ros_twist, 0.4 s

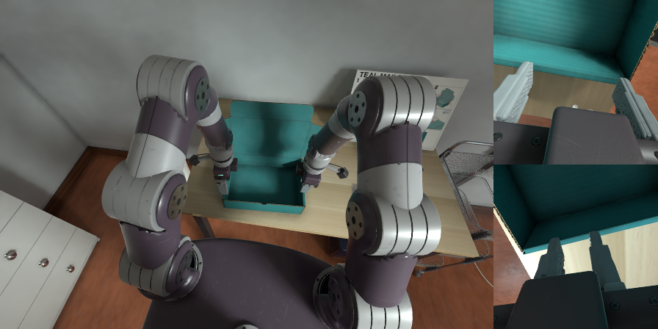R 409 -131 842, 1 0 -100, 100 -1 1, 32. L 385 150 844, 0 -1 -100, -100 -9 0, 94. Base. Camera 12 12 1531, 54 9 -83, 17 -99 0

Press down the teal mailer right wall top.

right_twist: {linear: {x: 0.001, y: 0.000, z: 0.001}, angular: {x: 0.01, y: 0.00, z: 0.12}}
right_gripper: {position: 0.032}
left_twist: {linear: {x: 0.000, y: 0.000, z: 0.000}, angular: {x: 0.00, y: 0.00, z: 0.00}}
left_gripper: {position: 0.094}
cmd_vel: {linear: {x: 0.000, y: 0.000}, angular: {z: 0.000}}
